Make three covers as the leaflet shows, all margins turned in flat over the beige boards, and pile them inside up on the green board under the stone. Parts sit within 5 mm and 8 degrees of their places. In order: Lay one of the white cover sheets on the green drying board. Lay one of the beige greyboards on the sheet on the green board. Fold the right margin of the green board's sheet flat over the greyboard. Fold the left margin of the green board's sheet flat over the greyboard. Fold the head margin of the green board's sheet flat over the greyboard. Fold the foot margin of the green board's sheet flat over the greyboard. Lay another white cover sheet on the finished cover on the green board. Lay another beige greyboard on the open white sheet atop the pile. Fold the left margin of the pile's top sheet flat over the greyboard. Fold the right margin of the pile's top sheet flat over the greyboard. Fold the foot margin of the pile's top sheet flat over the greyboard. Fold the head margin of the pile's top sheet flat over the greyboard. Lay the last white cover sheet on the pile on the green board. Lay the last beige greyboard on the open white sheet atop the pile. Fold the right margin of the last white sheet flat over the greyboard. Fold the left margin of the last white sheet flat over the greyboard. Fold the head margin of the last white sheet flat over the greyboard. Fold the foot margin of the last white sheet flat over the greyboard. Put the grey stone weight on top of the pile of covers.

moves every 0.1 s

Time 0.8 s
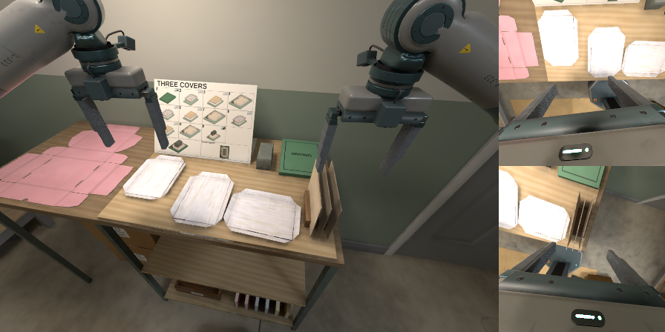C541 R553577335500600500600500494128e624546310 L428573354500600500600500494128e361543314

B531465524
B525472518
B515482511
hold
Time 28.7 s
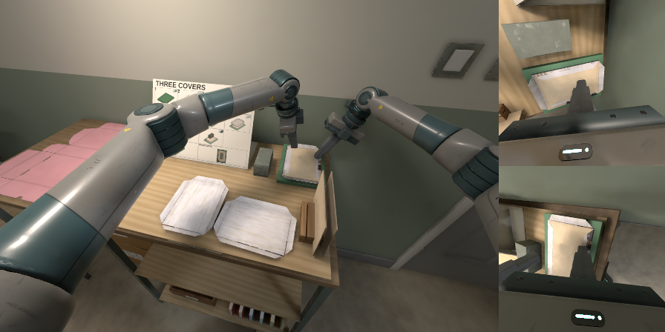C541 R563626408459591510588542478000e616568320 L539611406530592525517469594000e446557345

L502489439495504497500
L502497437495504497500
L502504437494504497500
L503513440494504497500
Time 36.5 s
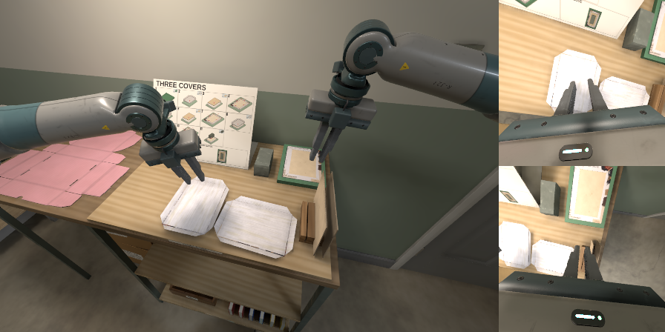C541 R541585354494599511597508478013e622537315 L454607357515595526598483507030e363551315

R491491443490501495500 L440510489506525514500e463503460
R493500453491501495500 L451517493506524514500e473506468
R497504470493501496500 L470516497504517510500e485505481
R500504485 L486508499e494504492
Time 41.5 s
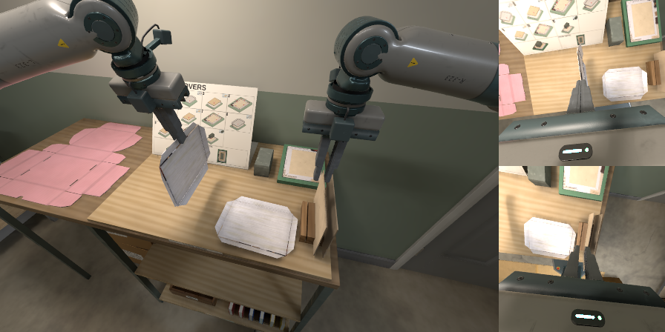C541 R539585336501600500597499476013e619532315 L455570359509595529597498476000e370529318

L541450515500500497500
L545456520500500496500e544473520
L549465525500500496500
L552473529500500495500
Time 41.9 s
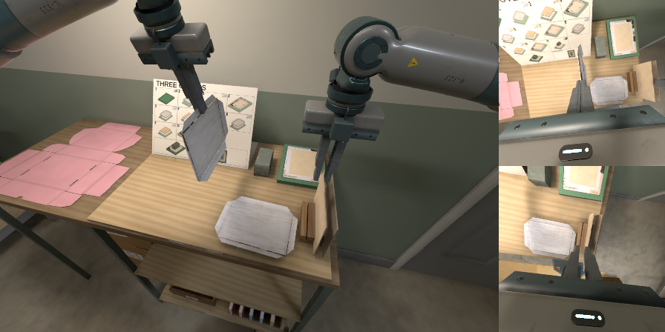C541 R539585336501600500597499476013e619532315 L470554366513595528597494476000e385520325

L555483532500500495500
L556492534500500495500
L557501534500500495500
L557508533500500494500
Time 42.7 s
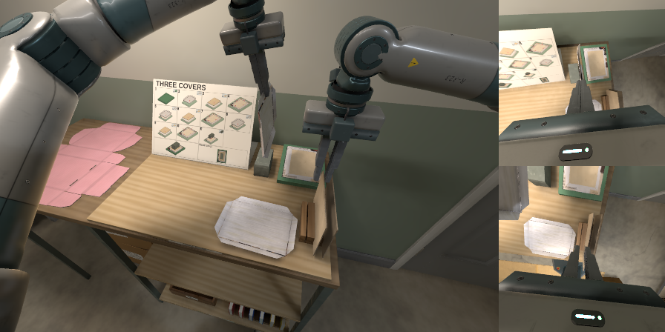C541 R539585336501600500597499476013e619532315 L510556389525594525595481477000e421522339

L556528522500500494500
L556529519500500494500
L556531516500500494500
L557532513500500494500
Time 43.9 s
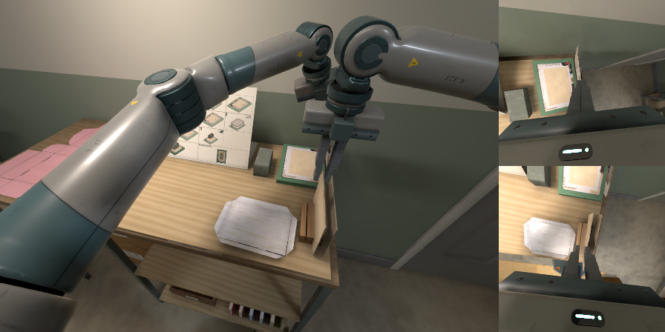C541 R539585336501600500597499476013e619532315 L560583399541589521590463478000e460541342

L499499498501500499500
hold
hold
L498499499
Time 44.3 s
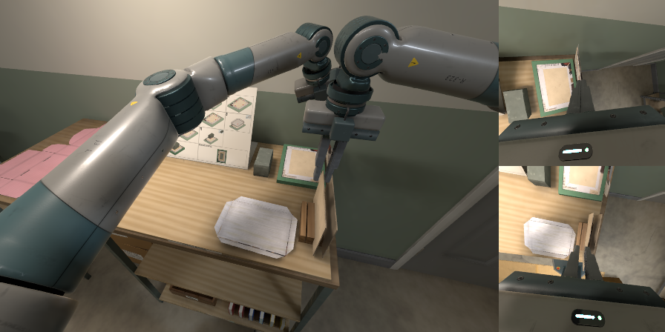C541 R539585336501600500597499476013e619532315 L560583399542588522590463478000e460541342

hold
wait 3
L497499499
hold
L497499498
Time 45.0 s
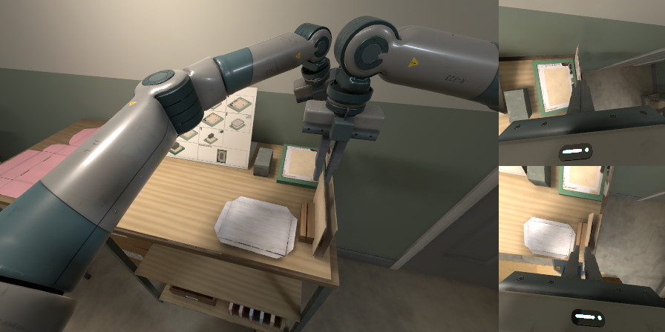C541 R539585336501600500597499476013e619532315 L560583399542588522590463478000e459541342

hold
hold
hold
R506507496 L499512499
R512516494500500501500 L496524501500499501500
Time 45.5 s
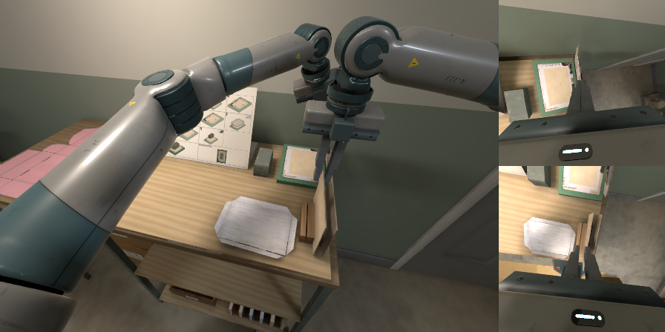C541 R540585336501600500597499476013e619533315 L560584399542588522590463478000e459541342

R514524494 L484528504501499504500
R511525496 L471522507502500509500
R505525497 L461520508503500513500
R500523498 L459521508504500516500
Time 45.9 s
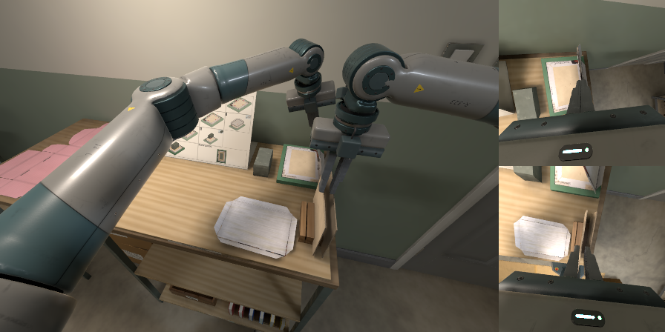C541 R544594335500600500597500476013e624539312 L552594401534591524593471477000e455544343

R499521499 L462524507504500517500
R500518499 L467527506504500518500
R500512499 L472532505504500516500
L475535505503500514500
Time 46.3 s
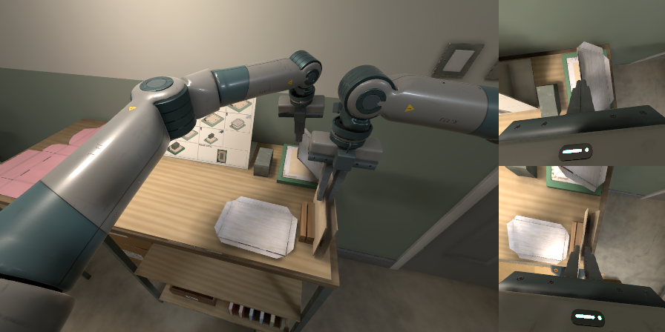C541 R544601334500600500597500476013e625543313 L540604404515595528597492476000e456544343

L478538504
L481537503501500504500
L485533502
L489526501
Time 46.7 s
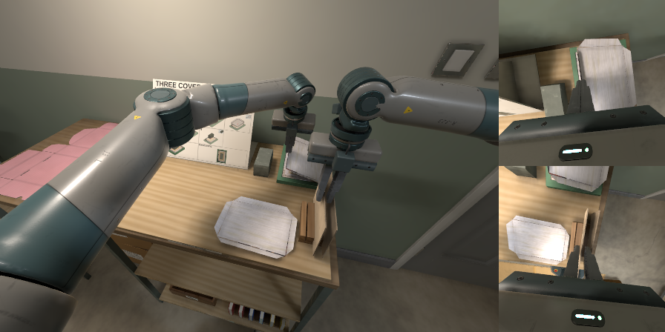C541 R544601335500600500597500476013e625544313 L533617406507595530597500476000e454550344

L492520500
L494515499
L497510499
hold
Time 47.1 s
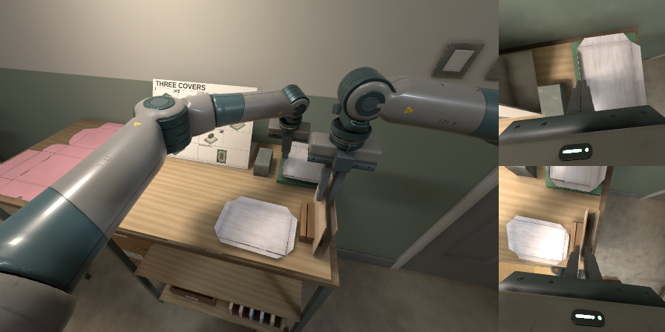C541 R544601335500600500597500476013e625544313 L531624406507595530597500476000e452554345

hold
L499498499
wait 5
R498499499
R497499499
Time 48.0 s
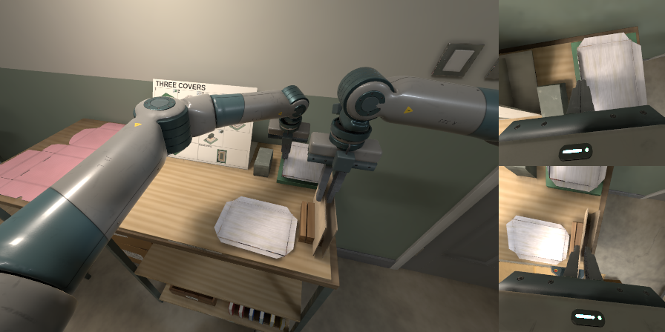C541 R544601335500600500597500476013e625544313 L531624406507595530597500476000e452554345

hold
hold
hold
L500498499
L501497499
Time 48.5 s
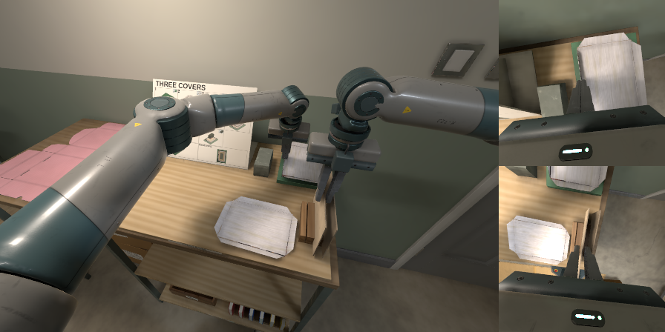C541 R544601335500600500597500476013e625544313 L531624406507595530597500476000e452554344

L501498499
L500500499
hold
L499500499
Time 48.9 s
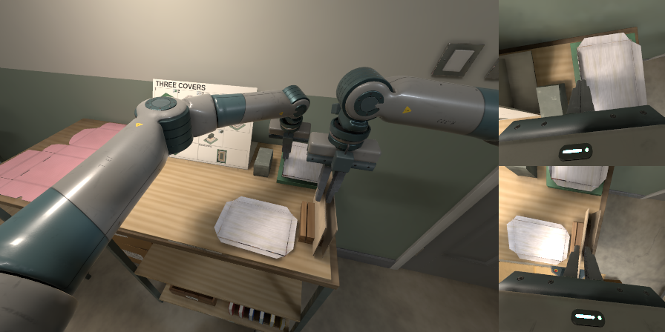C541 R544601335500600500597500476013e625544313 L532624406507595530597500476000e453554344

hold
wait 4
R499499499500500500487 L499499499500500500516
hold
hold
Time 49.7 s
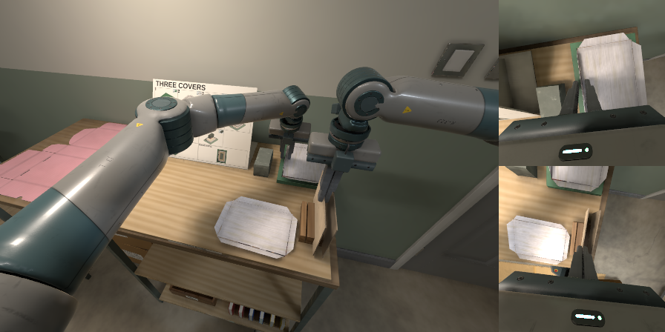C541 R544601335500600500597500476001e625544313 L532624406507595530597500476016e453554344

hold
R499491499 L499491499
R499478499 L499478499
R500466502501500504500e505485493 L493465496501500502500
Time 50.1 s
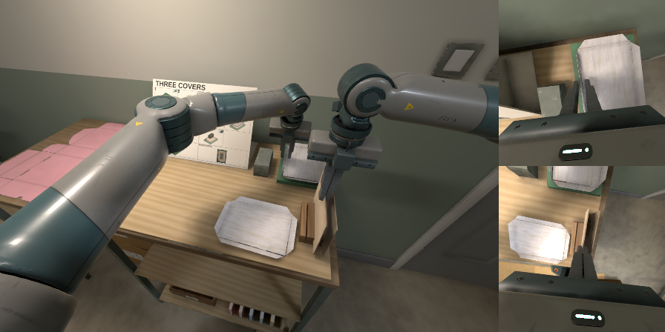C541 R544599334500600500597500476001e625542313 L532621406507595530597500476016e453553344

R502462506503500511500e518490482 L483457490503500505500
R505470519505500520500e532506471 L472460484505500509500
R510483536506500526500 L463470479506500513500
R514496551507500527500 L466482481505500512500
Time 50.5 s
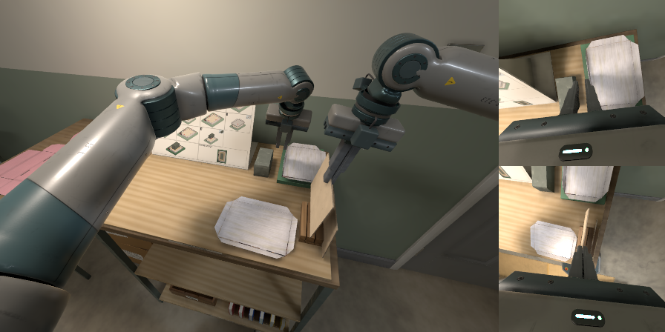C541 R545588341480598504595521477001e634543305 L524608402499594535597510477016e447542345

R515503560507500525500 L478492488
R513506563506500522500
R511507563506500519500
R510508563505501517500e498523503
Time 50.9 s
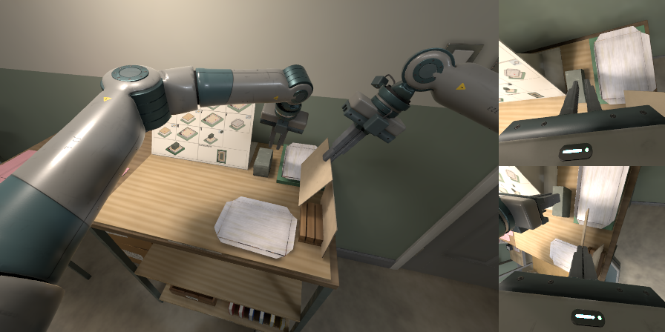C541 R550590363453588510585548479001e640555299 L519606399493592537596517477016e444540344

R509509562505501516500
R508510563505501516500
R507511563505500516500
R505514558505500515500
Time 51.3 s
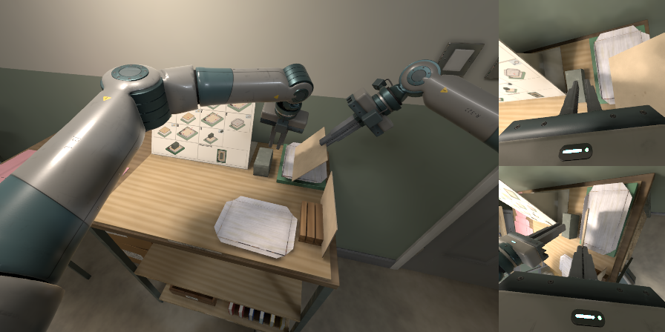C541 R554593385436576514574565482001e636562303 L519606399493593537596517477016e444539344

R502517550505501515500
R500515536504501512500
R499509519
hold
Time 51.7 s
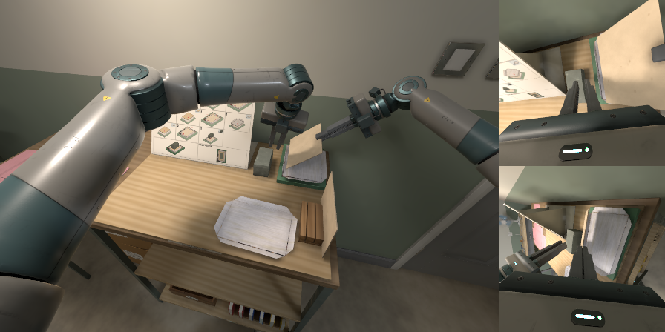C541 R555598399426565517563576485001e630570307 L519606399493593537596517477016e444539344

hold
hold
hold
hold
hold
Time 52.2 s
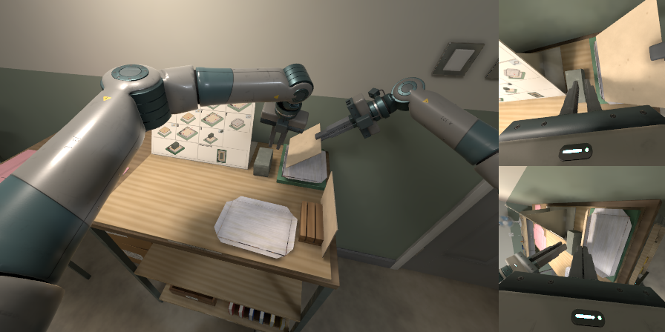C541 R555599400426564518563576485001e630570307 L519606399493593537596517477016e444539344

hold
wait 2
R497506499 L499499499500500500484
R495513499
R494517499
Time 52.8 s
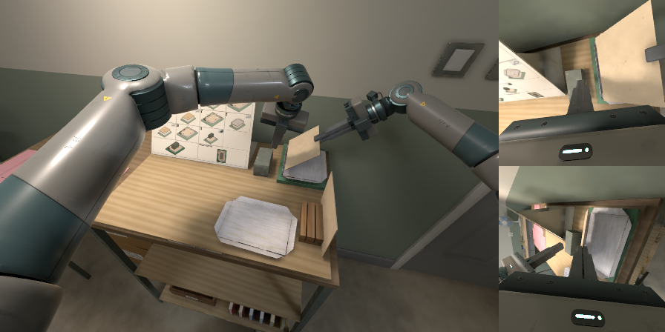C541 R554602400426564518563576485001e630572307 L519606399493593537596517477000e444539344

R496515499
R497513499
R498511499
R499507499
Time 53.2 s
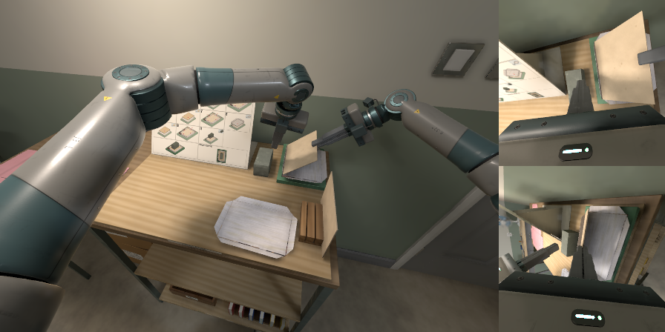C541 R554607400426564518563577485001e630574307 L519606399492593537596517477000e444539344

hold
hold
hold
R499498499500500500529
hold
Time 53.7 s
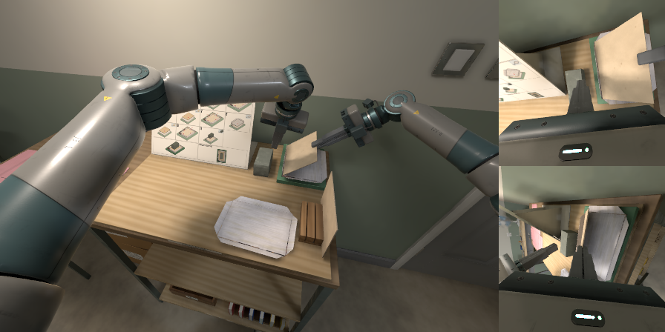C541 R554607400426564518563576485010e630575307 L519606399492593537596517477000e444539344

hold
hold
R499501498 L499499499500499500500
R505509497 L499500499501491496500
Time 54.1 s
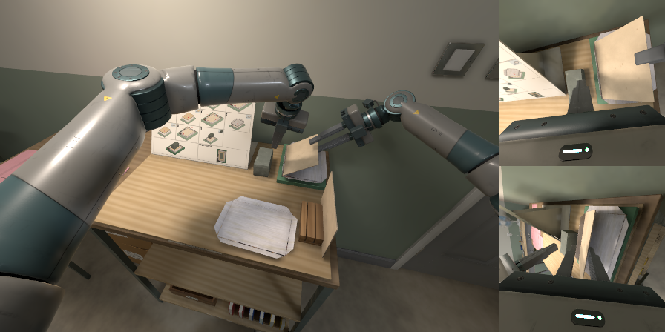C541 R554607400426564518563577485030e630575307 L519606399492593537596517478000e444539344

R512520495 L500501499501482491500
R516527495 L500503499501474487500
R515528495e503511493 L501504499501471485500
R514522496 L500505499501470484500
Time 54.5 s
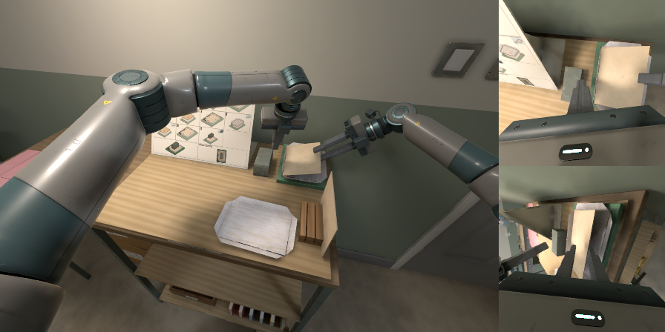C541 R559617399425564518562577485030e631579304 L519607399495593536600502509000e443542344

R515513495 L500505500501470484500
R515500495 L500506500500470485500
R515491496500500499500 L501507499499470485500
R513486501499500493500 L501507499499470485500
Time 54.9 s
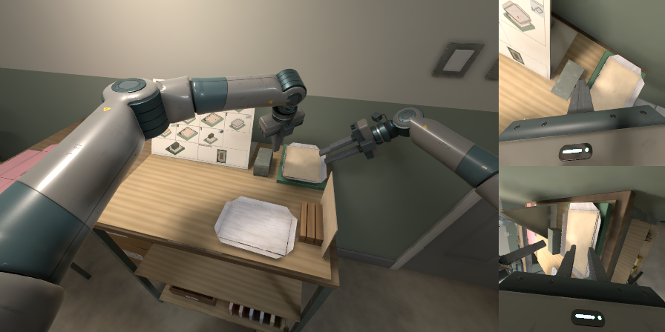C541 R565618398426565518563576485030e633579302 L520610399499594535588484544000e441545345

R508486508497500485500 L501508499499470485500
R498491517495500479500 L500509500499470485500
R491499523494500476500 L500510500499469485500
R487508523494500475500 L500512500498469485500
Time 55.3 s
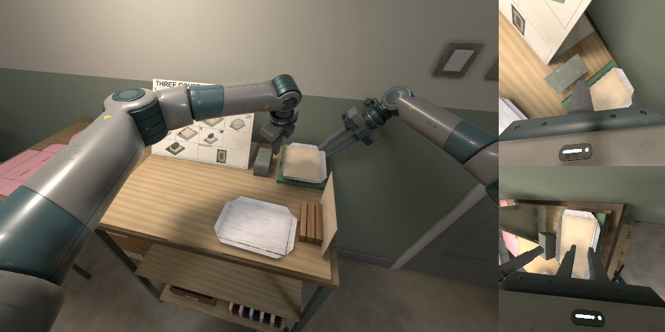C541 R565616404443581513579558481030e627570311 L521614400503594534561471573000e439550345

R488512520494500477500 L501513500498470485500
R493509512497501484500 L501516499498471486500
L501517499498473487500
R500500500 L500512498498481491500
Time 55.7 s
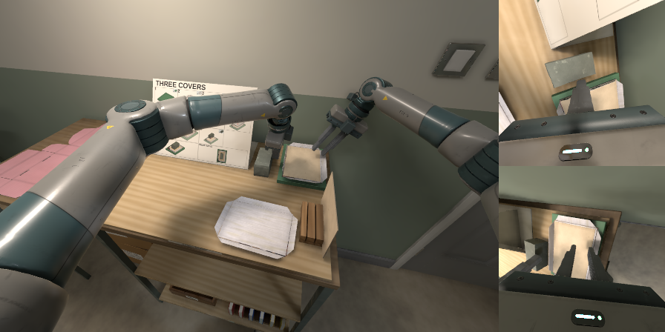C541 R563619408459590510588543479030e617564319 L521620400507594533527466590000e438556345

R499499499500500499500
hold
hold
hold
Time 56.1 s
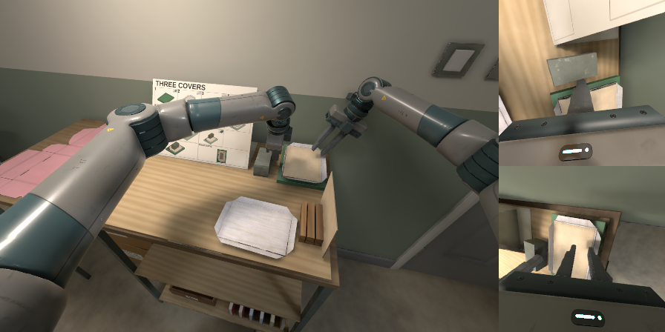C541 R563619408459591510588542478030e616564320 L521621400508594533522466591000e437558345

hold
L500499499
hold
hold
hold
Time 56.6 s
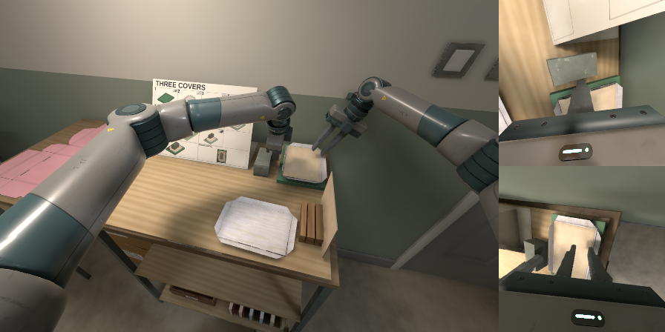C541 R563619408459591510588542479030e616564320 L521621400508594533522466591000e437558345

R500510498500500500470 L499511498
R501519498 L500522497
R501521498 L502520497
R500514499 L504508498
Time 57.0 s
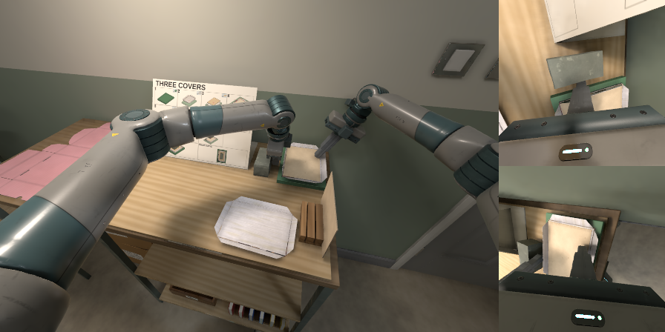C541 R563625408459591510588542478000e616567320 L522627399508594533522466591000e437561345

L505496498
L505491496
L506490497
L507491497
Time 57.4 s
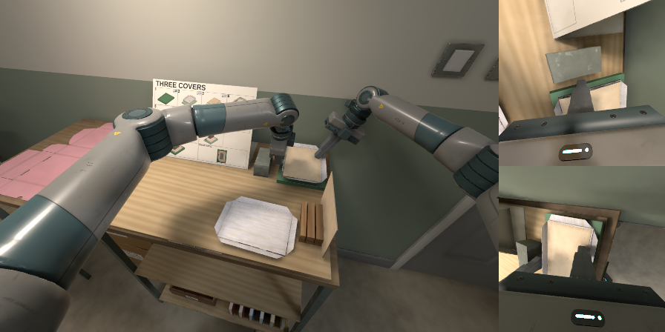C541 R563625408459591510588542479000e616567320 L524624399508594533522466591000e439560345

L509494497
L512496496
L513500496
L512504496
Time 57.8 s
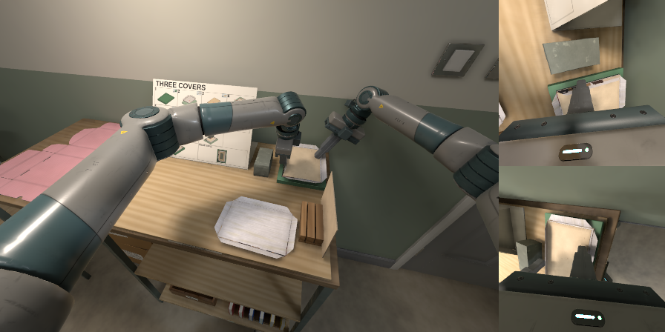C541 R563625408459591510588542479000e616567320 L529624398508594533522466591000e443560345

L507507497
R498500498 L502508498
R498493498
R500486498
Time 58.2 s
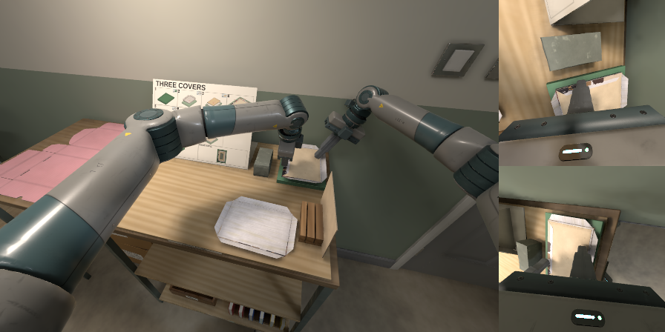C541 R563625408459591510588542479000e616567320 L530625397508594533522466591000e445561345

R512483496
R525487493
R534498490
R534507490
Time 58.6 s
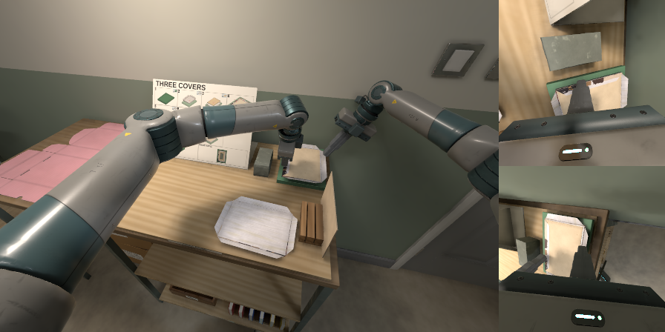C541 R572622406459591510588542479000e620565317 L530625397508594533522466591000e445561345

R518517494
R501522499
R492516501
R492506501
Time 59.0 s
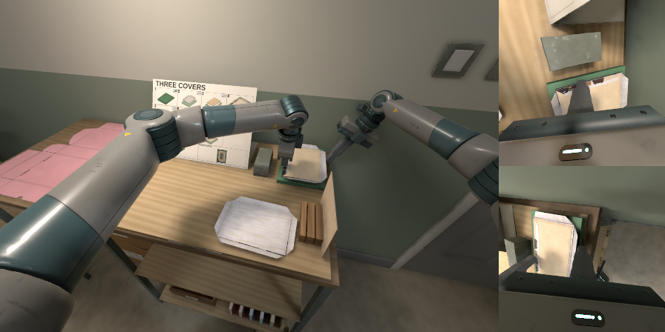C541 R574628406459591510588542478000e621569316 L530625397508594533522466591000e445561345

R494496501
R495492500
R494490500
R493491500
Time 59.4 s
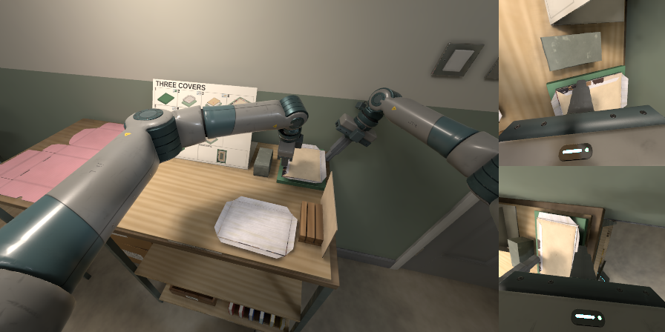C541 R572626406459591510588542478000e621568316 L530625397508594533522466591000e445561345

R489493501
R486495502
R479496504
R475498505
